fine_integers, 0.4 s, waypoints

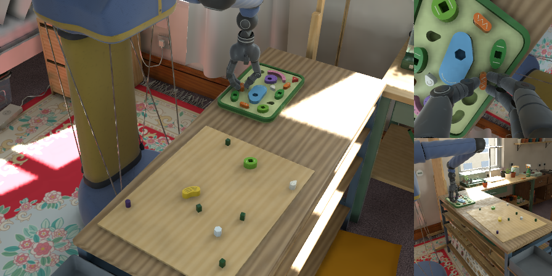R 502 144 40, -1 -1 -100, -82 -58 1, 11, tips 0 -17 177, 15 16 177, -15 16 178. Base. Camera 1455 -1329 1185, -47 62 -63, 79 61 1
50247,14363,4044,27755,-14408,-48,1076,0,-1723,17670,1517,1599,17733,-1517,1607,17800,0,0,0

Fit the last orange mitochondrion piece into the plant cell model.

50236,14348,3671,27760,-14410,-45,0,0,-1509,17559,1517,1413,17635,-1517,1411,17702,-2,-3,0
